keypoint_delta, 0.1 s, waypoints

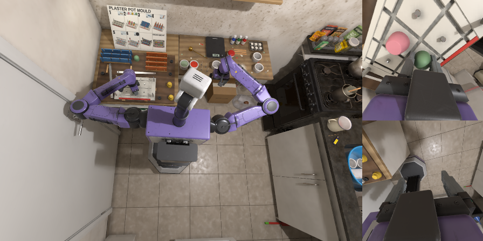R 331 964 547, 0 100 0, 100 0 -5, 94. L -239 1154 549, 0 100 0, 49 0 -87, 41. Base. Camera 1193, 9 96 27, 100 -10 0

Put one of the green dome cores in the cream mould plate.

R500499500500501500500501500 L500501500507500487493500512 B500500500
